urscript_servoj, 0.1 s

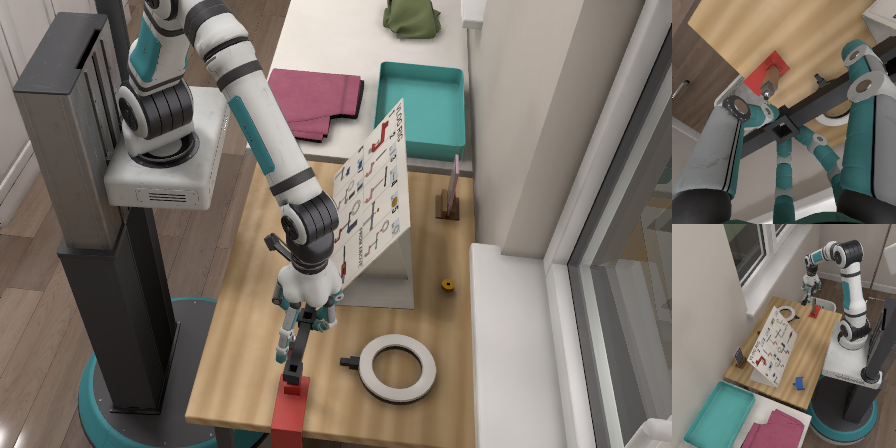R joints 49 19 112 1 48 -40, 382 -367 1040, 2 -1 -100, 99 -16 2, 24, tips 0 -23 145, 89 -29 145, 11 15 144, -10 15 145, -89 -29 145. Torso joints 744. Base. Camera 406 -1100 2045, 1 69 -72, 100 3 4
servoj([0.8552, 0.3398, 1.9540, 0.0113, 0.8300, -0.7005])
rq_move(217)
set_thumb([0.000, -0.023, 0.145])
set_index([0.089, -0.029, 0.145])
set_middle([0.011, 0.015, 0.144])
set_ring([-0.010, 0.015, 0.145])
set_little([-0.089, -0.029, 0.145])
set_torso([0.744])
set_base([0.000, 0.000, 0.0000])

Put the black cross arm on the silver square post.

servoj([0.8627, 0.3318, 1.9595, 0.0107, 0.8322, -0.7076])
rq_move(242)
set_thumb([0.000, 0.005, 0.127])
set_index([0.090, -0.029, 0.145])
set_middle([0.020, -0.005, 0.137])
set_ring([-0.020, -0.006, 0.137])
set_base([0.000, 0.000, -0.0002])
